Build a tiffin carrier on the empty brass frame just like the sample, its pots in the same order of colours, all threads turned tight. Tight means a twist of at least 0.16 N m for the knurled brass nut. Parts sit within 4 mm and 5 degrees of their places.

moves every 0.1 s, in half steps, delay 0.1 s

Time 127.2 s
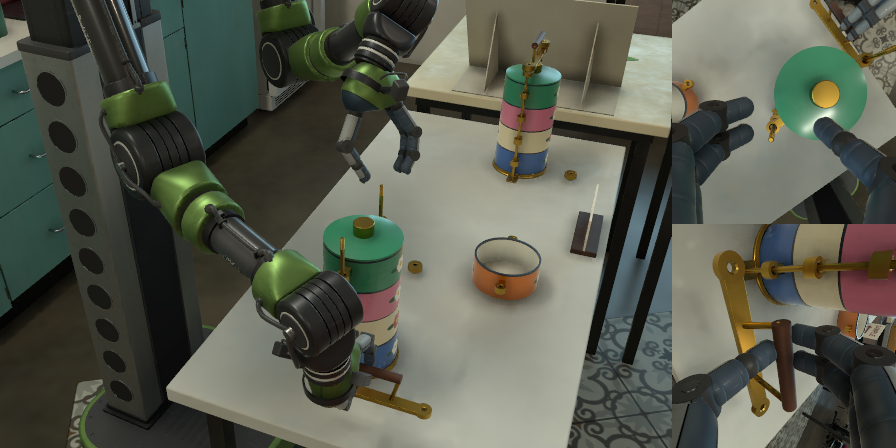C533 R505681436529564571525423560008t500487644i512512645m488512645e436615471 L516629488517594469411501455046t500532645i512469646m488469646e477619574

L539498652492472491500
L533508656491470488500
L532516657488470486500
L535522657487470485500
L540524653486470482500
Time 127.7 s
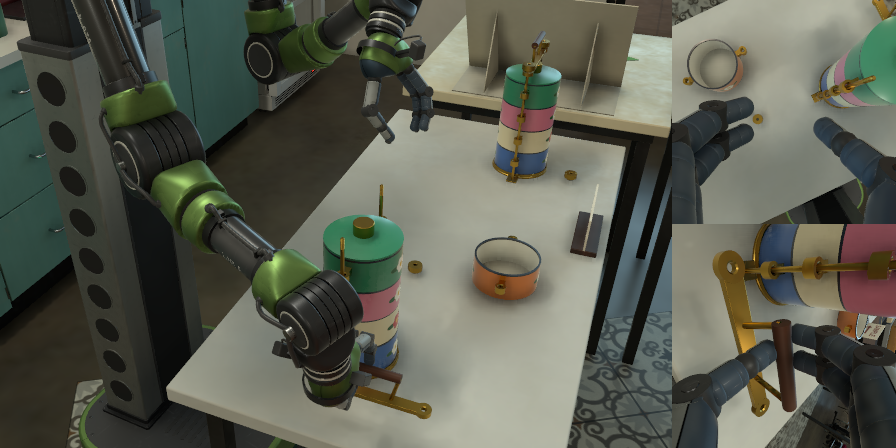C533 R505681436529564571525423560008t500487644i512512645m488512645e436615470 L525628519529590467422503438046t500532645i512469646m488469646e466625594

L547526651486468482500
L554524649483468479500
L559524645482468478500
L564522642482468478500
L565520637482468478500
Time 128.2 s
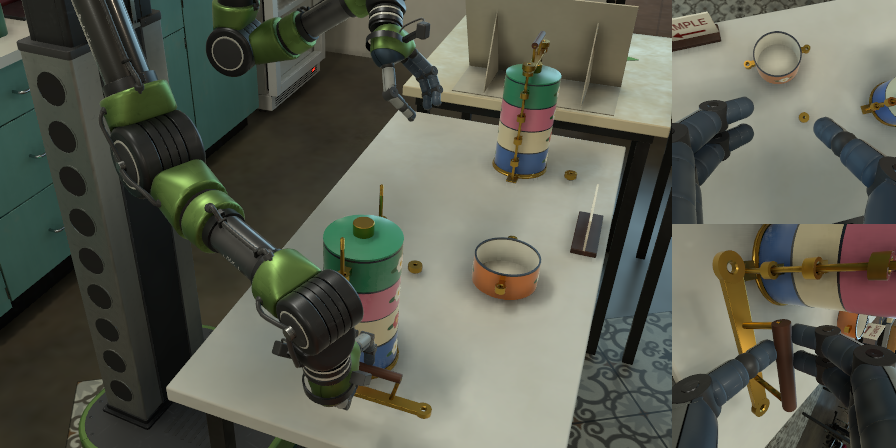C533 R505681436529564571525424560008t500487644i512512645m488512645e436615470 L535633551547581465437503422046t500532645i512469646m488469646e445625605

L562514622483472479500
L553512605486476482500
L540508579491482485500
L527506557493486489500
L514502531
